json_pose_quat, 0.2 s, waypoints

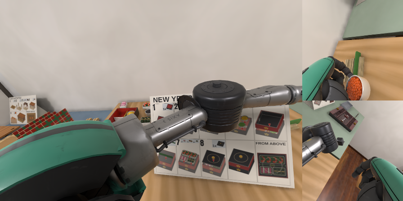R 450 -96 315, -1 -2 -100, 72 -70 1, 41, tips 15 8 124, 15 85 126, 6 44 74, -10 40 66, -21 39 60. L 682 -9 124, -4 27 -96, -98 -17 -1, 34, tips 16 -14 125, 15 -81 126, 6 -45 63, -10 -42 56, -22 -42 51. Base. Head 56 23. Camera 141 77 439, 42 77 -48, 82 -55 -16
{"right": {"position": [0.450, -0.096, 0.315], "rotation": [0.006, 0.921, 0.388, -0.005], "gripper": 0.041, "thumb": [0.015, 0.008, 0.124], "index": [0.015, 0.085, 0.126], "middle": [0.006, 0.044, 0.074], "ring": [-0.010, 0.040, 0.066], "little": [-0.021, 0.039, 0.060]}, "left": {"position": [0.682, -0.009, 0.124], "rotation": [0.092, -0.759, 0.636, 0.104], "gripper": 0.034, "thumb": [0.016, -0.014, 0.125], "index": [0.015, -0.081, 0.126], "middle": [0.006, -0.045, 0.063], "ring": [-0.010, -0.042, 0.056], "little": [-0.022, -0.042, 0.051]}, "base": [0.000, 0.000, 0.000], "head": [0.983, 0.398]}

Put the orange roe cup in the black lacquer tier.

{"right": {"gripper": 0.040, "thumb": [0.015, 0.009, 0.124], "little": [-0.021, 0.039, 0.059]}, "left": {"position": [0.687, 0.011, 0.180], "rotation": [0.090, -0.768, 0.626, 0.105], "gripper": 0.019, "thumb": [0.016, -0.026, 0.123], "index": [0.016, -0.068, 0.124], "ring": [-0.010, -0.044, 0.055], "little": [-0.021, -0.041, 0.051]}}
